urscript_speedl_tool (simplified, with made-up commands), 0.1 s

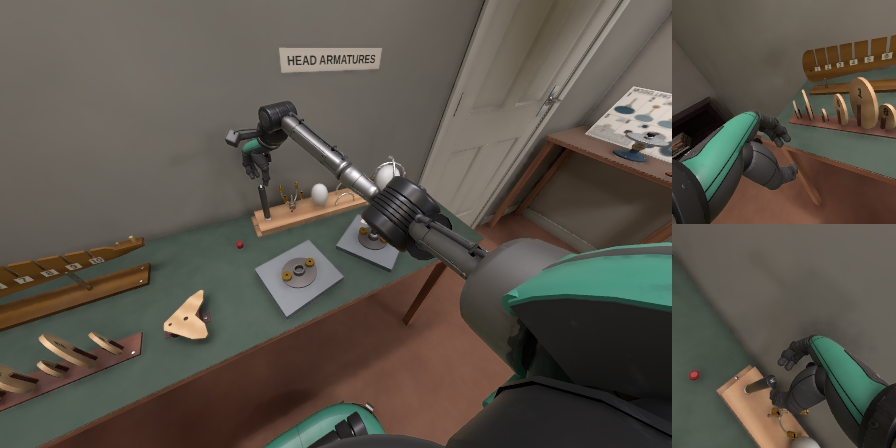R -201 367 559, 0 100 0, -75 0 67, 38, tips 15 20 124, 23 73 125, 6 73 126, -10 40 66, -22 39 59. L -619 445 -143, -15 92 37, 92 27 -29, 35, tips 15 -22 124, 24 -72 125, 6 -72 126, -10 -40 66, -22 -39 60. Base. Head -27 38. Camera 547, 4 69 72, 100 -5 0

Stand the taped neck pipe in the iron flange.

right: speedl(in_tool([0.001, 0.002, 0.075, 0.00, 0.00, 0.00]), a=5)
right: rq_move(178)
right: set_thumb([-0.001, 0.026, 0.000])
right: set_index([0.000, -0.020, 0.000])
right: set_middle([0.000, -0.031, 0.000])
right: set_ring([0.000, 0.000, 0.000])
right: set_little([0.000, 0.000, 0.000])
left: speedl(in_tool([0.000, 0.000, 0.000, 0.00, 0.00, 0.00]), a=5)
left: rq_move(163)
left: set_thumb([0.000, 0.000, 0.000])
left: set_index([0.000, 0.000, 0.000])
left: set_middle([0.000, 0.000, 0.000])
left: set_ring([0.000, 0.000, 0.000])
left: set_little([0.000, 0.000, 0.000])
set_base([0.000, 0.000, 0.00])
set_head([0.00, 0.00])
